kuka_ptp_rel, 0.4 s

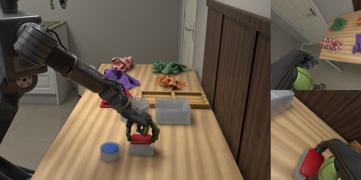R joints 66 115 -107 119 26 -37 88, 249 -576 52, 1 -3 -100, 74 -68 3, 72, tips 14 3 125, 24 90 126, 6 91 125, -10 42 56, -22 42 51. L joints 117 75 -69 107 91 -102 32, 397 370 446, 0 0 -100, -100 0 0, 55, tips 15 -12 124, 21 -82 126, 4 -82 125, -12 -83 122, -27 -84 109. Torso joints 430. Base. Camera -322 -1259 591, 58 73 -37, 78 -62 0

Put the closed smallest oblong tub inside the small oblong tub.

R: GRIP(87.2)
R: SET_thumb({thumb_x 0.8, thumb_y -12.9, thumb_z -0.1})
R: SET_index({index_x 0.1, index_y 9.7, index_z 0.1})
R: SET_middle({middle_x 0.0, middle_y 10.6, middle_z 0.1})
R: SET_ring({ring_x 0.5, ring_y 0.5, ring_z 2.4})
R: SET_little({little_x -0.7, little_y -0.2, little_z 3.4})
